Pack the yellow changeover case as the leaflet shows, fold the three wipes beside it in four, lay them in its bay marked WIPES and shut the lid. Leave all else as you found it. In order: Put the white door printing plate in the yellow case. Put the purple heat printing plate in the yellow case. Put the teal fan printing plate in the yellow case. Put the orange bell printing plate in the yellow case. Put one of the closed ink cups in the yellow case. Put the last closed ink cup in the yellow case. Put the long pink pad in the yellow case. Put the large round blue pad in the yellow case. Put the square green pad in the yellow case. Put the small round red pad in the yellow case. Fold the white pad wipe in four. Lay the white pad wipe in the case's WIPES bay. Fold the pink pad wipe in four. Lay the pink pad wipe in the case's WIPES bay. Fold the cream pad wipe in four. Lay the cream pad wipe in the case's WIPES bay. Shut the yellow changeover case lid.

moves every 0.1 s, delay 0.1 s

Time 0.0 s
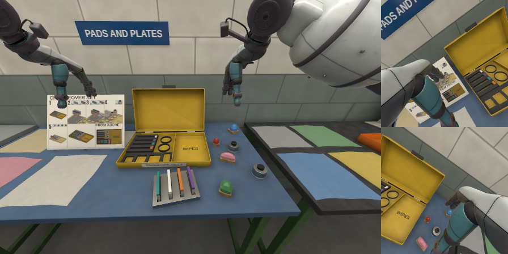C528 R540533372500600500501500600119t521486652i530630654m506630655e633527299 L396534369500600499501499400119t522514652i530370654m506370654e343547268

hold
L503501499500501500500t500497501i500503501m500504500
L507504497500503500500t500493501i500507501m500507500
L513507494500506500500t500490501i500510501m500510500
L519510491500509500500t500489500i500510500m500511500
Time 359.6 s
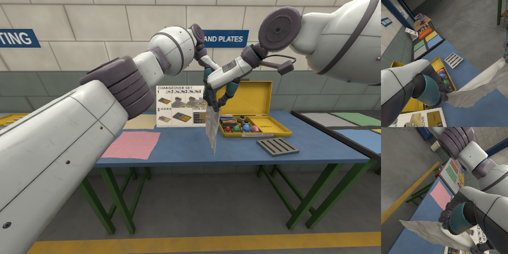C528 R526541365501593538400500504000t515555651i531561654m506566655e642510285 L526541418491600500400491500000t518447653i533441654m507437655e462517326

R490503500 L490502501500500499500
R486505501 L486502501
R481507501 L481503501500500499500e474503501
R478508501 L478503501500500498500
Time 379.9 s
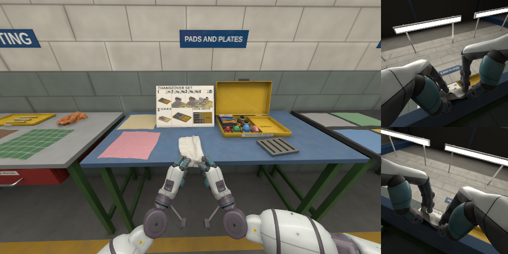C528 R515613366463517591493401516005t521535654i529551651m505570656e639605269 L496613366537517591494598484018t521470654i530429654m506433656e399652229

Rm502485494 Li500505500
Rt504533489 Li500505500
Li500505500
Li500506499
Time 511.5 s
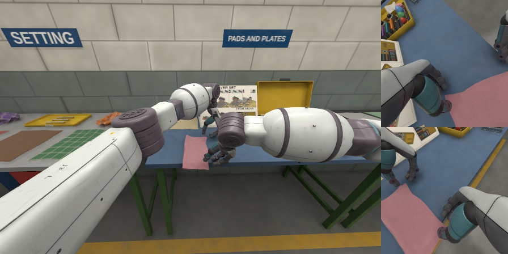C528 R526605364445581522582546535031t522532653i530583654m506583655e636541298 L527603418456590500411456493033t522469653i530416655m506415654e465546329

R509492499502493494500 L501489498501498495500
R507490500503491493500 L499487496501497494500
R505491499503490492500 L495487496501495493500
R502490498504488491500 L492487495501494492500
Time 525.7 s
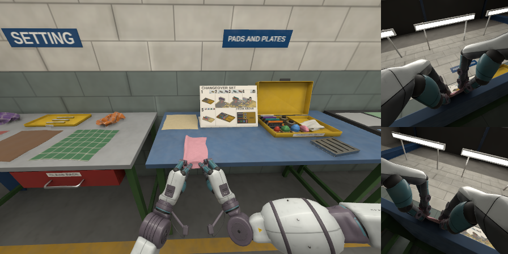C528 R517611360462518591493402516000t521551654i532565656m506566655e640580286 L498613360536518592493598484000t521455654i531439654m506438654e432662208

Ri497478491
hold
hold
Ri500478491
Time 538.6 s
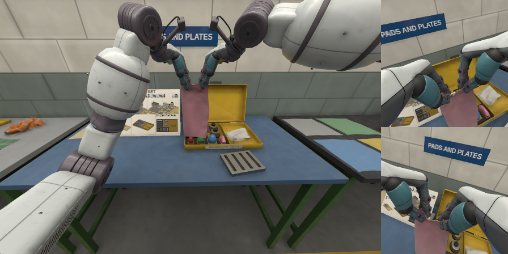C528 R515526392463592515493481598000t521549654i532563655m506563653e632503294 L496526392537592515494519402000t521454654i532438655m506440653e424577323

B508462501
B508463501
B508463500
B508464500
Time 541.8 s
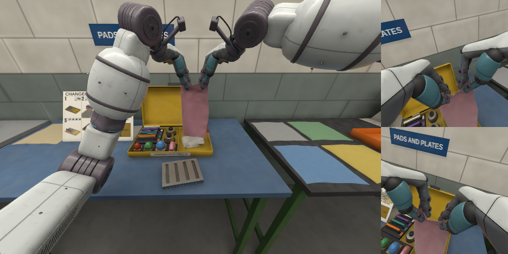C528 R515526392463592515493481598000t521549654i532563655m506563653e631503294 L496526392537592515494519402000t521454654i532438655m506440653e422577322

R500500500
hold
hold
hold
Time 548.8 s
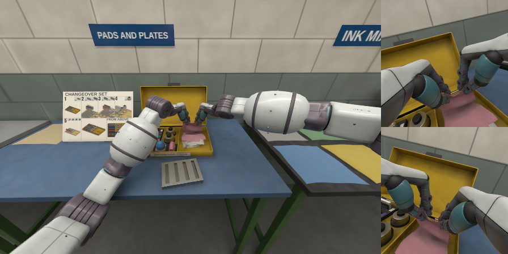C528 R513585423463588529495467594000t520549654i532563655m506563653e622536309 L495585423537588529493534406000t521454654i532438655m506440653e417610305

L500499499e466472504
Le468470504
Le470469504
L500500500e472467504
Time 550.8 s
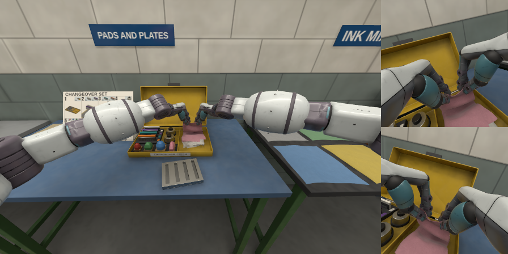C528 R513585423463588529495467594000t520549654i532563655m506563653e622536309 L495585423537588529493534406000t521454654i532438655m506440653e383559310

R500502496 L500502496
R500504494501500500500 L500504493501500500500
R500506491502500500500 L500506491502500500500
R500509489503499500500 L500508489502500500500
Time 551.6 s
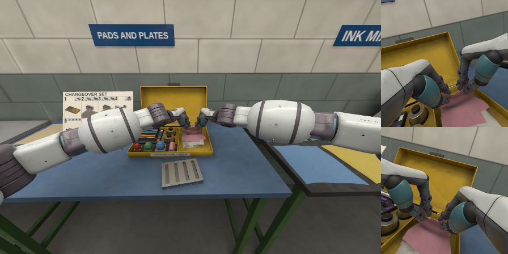C528 R513591416463587533494462592000t520549654i532562655m506563653e627542306 L494591416537587533493538408000t521454654i532438655m506440653e378564306

R501512488502500500500 L500512488502501500500
R501512489503500500500 L501513489502501500500e494508493
R500513488 L500512489502500500500e495507494
R500511489502500500500 L500511489502500500500e495508494
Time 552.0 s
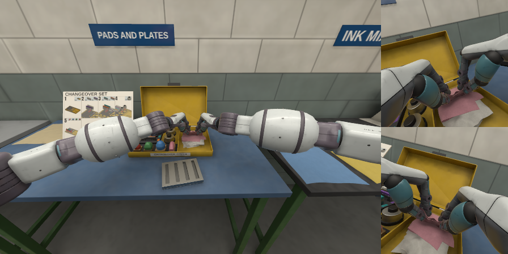C528 R513596410463586536494459591000t520549654i532562655m506563653e630547303 L495595411537585536493541409000t521454654i532438655m506440653e376568303

R501510491502500500500 L500510490502500500500
R501507494 L501506494
R501504496 L501504497
R500502499 L500502499
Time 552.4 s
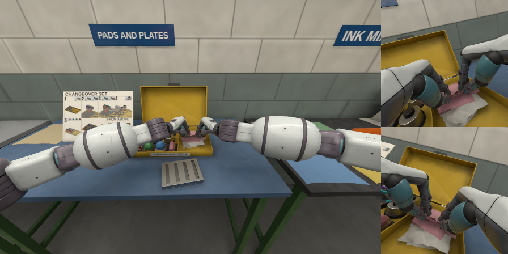C528 R514598408463585538494457590000t520549654i532562655m506563653e632551302 L495598408537585538493543410000t521454654i532438655m506440653e375571301

hold
hold
hold
Rt504529488i497482492m500494497 Lt504471488i497518492m501505497
Rt503517493i497493497m500501499 Lt502482493i497508496m500498499
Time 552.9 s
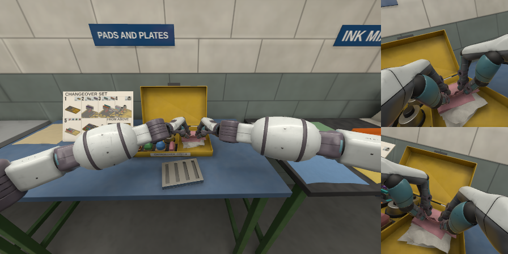C528 R514599408463585538494457590000t520549654i532562655m506563653e632551302 L495599408538585537493543410000t521454654i532438655m506440653e375571301

Rt502498498i500508500m500512501 Lt502500498i500491501m500487501
Rt504487500i502516501m500513501 Lt503511500i502484500m500488500
Rt503485500i502517500m500516501 Lt502514500i502483499m500484501
Ri501514500m500509501 Lm500489501
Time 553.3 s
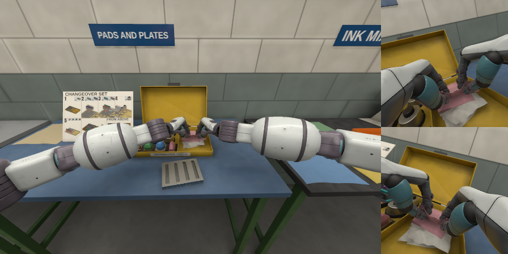C528 R514599408463585538494457590010t521543653i529573655m506575654e632551302 L495599408537585537493543410010t521458653i529427655m506428653e375571301

Rt500495500i501505499m500504500 Lt500504500i501496500m500493501
hold
Rt500501500i500499500
hold
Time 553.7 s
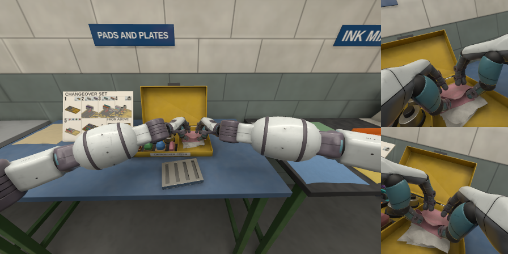C528 R514599408463585538494457590025t521535653i530581655m506581654e632551302 L495599408537585537493543410026t521465653i530419655m506419654e375571301

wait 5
R500500499 L500500499
R500499498 L500500498
R500499496 L500499496
R500498495 L500498495
R501498493 L499498493
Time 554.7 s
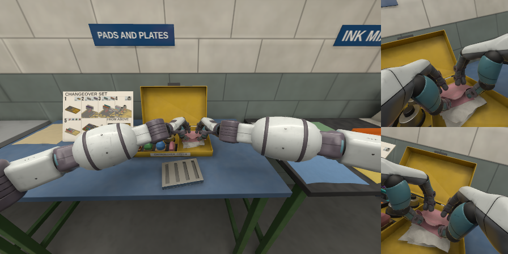C528 R514598406463585538494457590025t521535653i530581655m506581654e632551301 L495598407538585537493543410026t521465653i530419655m506419654e374571301

R501498492 L499498492
R501497491e505496496 L499497491
R501495491e505495496 L499495491
R502492490e506494495 L497492491
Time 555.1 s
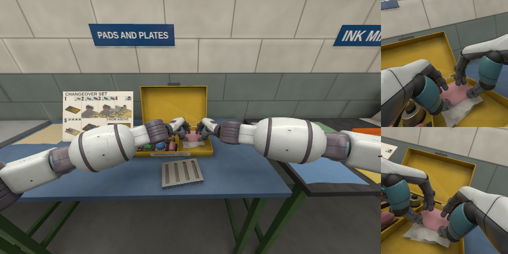C528 R514597403463585538494457590025t521535653i530581655m506581654e634550300 L494597403537585538493543410026t521465653i530419655m506419654e373571299

R503490490e506492495 L496489490
R505486490 L495486490
R506483490 L494484490
R507481490 L493482489e491487495
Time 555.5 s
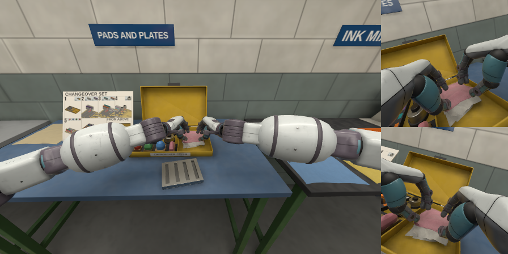C528 R516592399463585538494457590025t521535653i530581655m506581654e637546297 L493592399537585538493543410026t521465653i530419655m506419654e369568297

R507481488 L492481488500500500500e490486494
R508481487501500500500 L491480488501500500500e488488492
R510481486502500500500 L490481487501500500500
R511481485 L490482485502500500500
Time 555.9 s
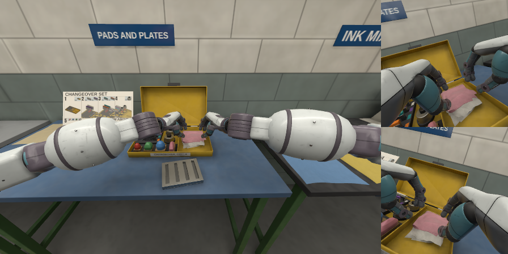C528 R519584394463584539494456590025t521535653i530581655m506581654e642543292 L489584394538584539493544411026t521465653i530419655m506419654e365564294

R512481485502500500500 L489481484502500500500
R511481484503499500500 L488481483502500500500
R512481483e515491482 L487480484503500500500
R512481483502500500500e513491483 L488482484503501500500
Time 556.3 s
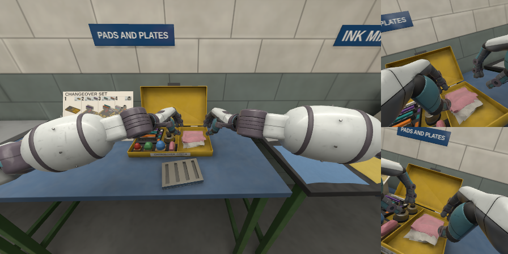C528 R523577388463583542494453588025t521535653i530581655m506581654e646541287 L485577388537583541493547412026t521465653i530419655m506419654e360561290

R511483484502500500500e511491484 L488483485502500500500
R510486487502500500500e511495485 L490485487502500500500
R508489490 L493488489
R505493494501500499500 L495494493
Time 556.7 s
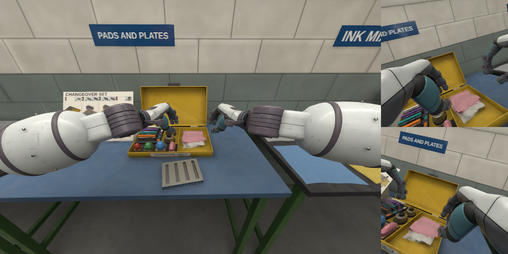C528 R528569382463581545494450586025t521535653i530581655m506581654e652538280 L480569382538581545493551414026t521465653i530419655m506419654e355559284

R502494497 L497495497
R501499499500500500500 L498499499500500500500
hold
hold
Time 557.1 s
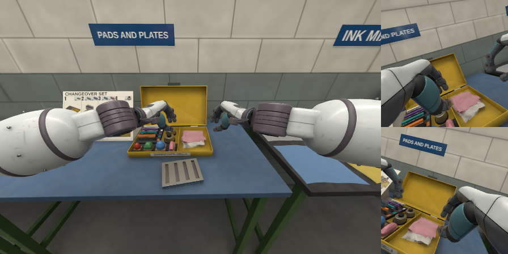C528 R529567379464581545494449586025t521535653i530581655m506581654e653537278 L478567380538581545493551414026t521465653i530419655m506419654e353557282

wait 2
B500501500
B500503500
B499504500
B499506500
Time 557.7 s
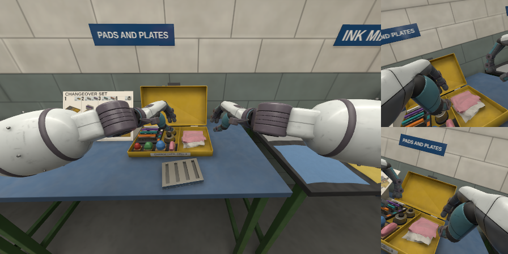C528 R529567379463581545494449586025t521535653i530581655m506581654e653537278 L478567380538581545493551414026t521465653i530419655m506419654e353557282

L500500500 B498508500
B498509500
B498510500
B498512500
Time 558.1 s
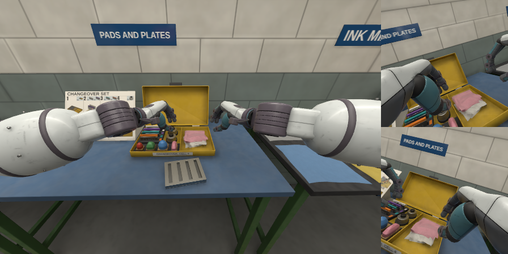C528 R529567379463581545494449586025t521535653i530581655m506581654e653537278 L479567380538581545493551414026t521465653i530419655m506419654e353557282

B497514500
B497516500
B497517500
B497519499
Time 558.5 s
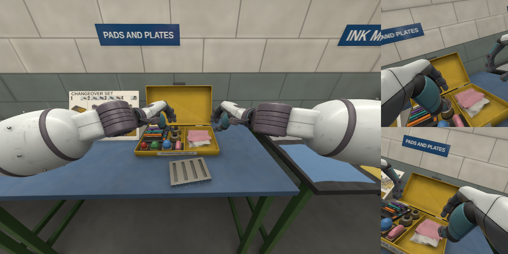C528 R529567379463581545494449586025t521535653i530581655m506581654e652537278 L479567380538581545493551414026t521465653i530419655m506419654e352557282

B496520499
B496521500
B495522500
B495524500
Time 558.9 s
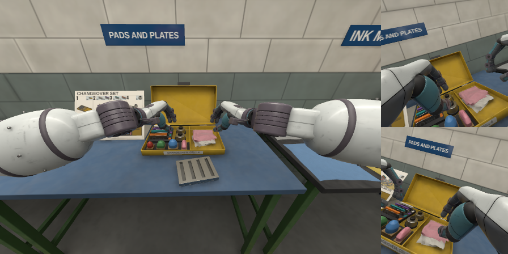C528 R529567379463581545494449586025t521535653i530581655m506581654e653537278 L479567380538581545493551414026t521465653i530419655m506419654e353557282

B495526500
B495527500
B495528500
B495529500
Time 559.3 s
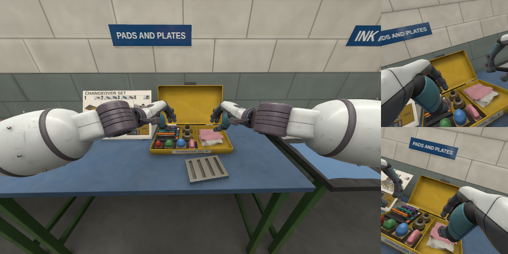C528 R529567379463581545494449586025t521535653i530581655m506581654e653537278 L479567380538581545493551414026t521465653i530419655m506419654e353557282

B494530500
B494532499
B494533499
B493534500
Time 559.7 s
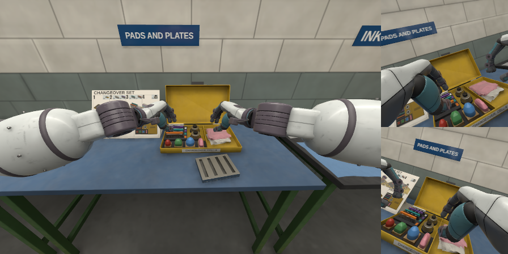C528 R529567379463581545494449586025t521535653i530581655m506581654e653537278 L478567380538581545493551414026t521465653i530419655m506419654e353557282

B493534500
B493535500
B493536500
B493537500
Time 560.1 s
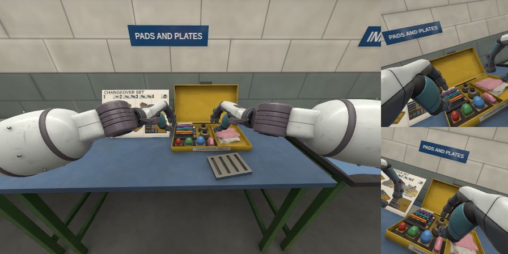C528 R529567380463581545494449586025t521535653i530581655m506581654e653537278 L479567380538581545493551414026t521465653i530419655m506419654e353557282

B493538500
B493539499
B492540499
B492540500
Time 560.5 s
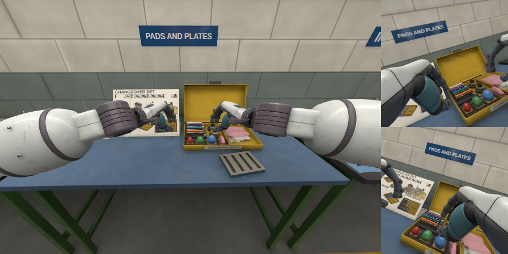C528 R529567379463581545494449586025t521535653i530581655m506581654e653537278 L479567380538581545493551414026t521465653i530419655m506419654e353557282

B492540500
B492541500
B492541500
B492541500
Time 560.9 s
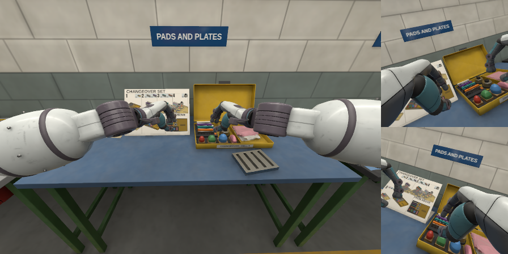C528 R529567379463581545494449586025t521535653i530581655m506581654e653537278 L478567380538581545493551414026t521465653i530419655m506419654e353557282

B492542499
B492542499
B492542500
B492542500
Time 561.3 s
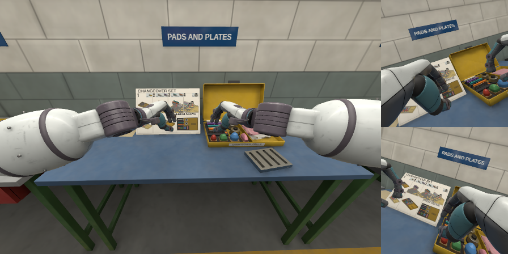C528 R529567379463581545494449586025t521535653i530581655m506581654e653537278 L479567380538581545493551414026t521465653i530419655m506419654e353557282

B492543500
B492543500
B492542500
B492542499
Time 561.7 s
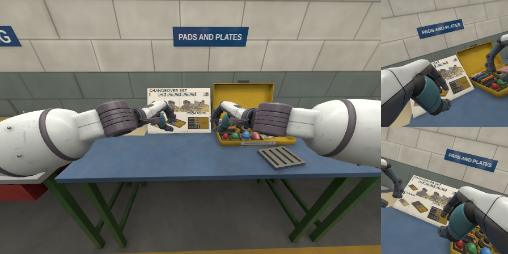C528 R529567379463581545494449586025t521535653i530581655m506581654e653537278 L479567380538581545493551414026t521465653i530419655m506419654e353557282

B492541499
B492541500
B492541500
B492541500
